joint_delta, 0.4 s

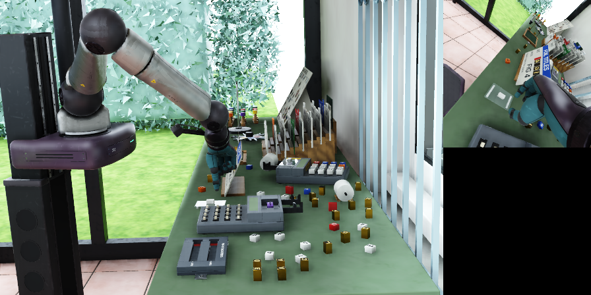R joints 51 62 57 114 -22 37 -88, 407 74 71, 0 0 -100, -15 99 0, 16, tips 15 25 124, 15 68 125, 6 44 74, -10 40 66, -21 39 60. Torso joints 720. Base. Camera 833 -1433 501, -26 94 -21, 97 25 -5

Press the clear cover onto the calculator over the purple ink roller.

R479508470547483429517501t500499501i500500500m500500500r500500500l500500499 B500500500
